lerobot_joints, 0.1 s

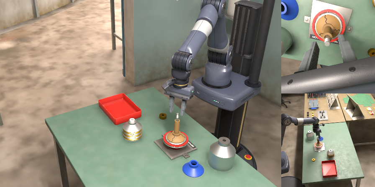R joints -16 39 70 0 67 0, 572 147 189, 7 2 -100, 27 -96 0, 39. Torso joints 471. Camera 1507 890 990, -60 -61 -52, -72 70 0
{"j1.pos": -15.9, "j2.pos": 39.0, "j3.pos": 69.6, "j4.pos": 0.1, "j5.pos": 67.0, "j6.pos": 0.0, "grip.pos": 35, "t1.pos": 471.0}

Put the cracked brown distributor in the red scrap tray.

{"j1.pos": -16.2, "j2.pos": 43.4, "j3.pos": 69.2, "j4.pos": 0.3, "j5.pos": 66.6, "j6.pos": 0.2, "grip.pos": 35, "t1.pos": 471.1}
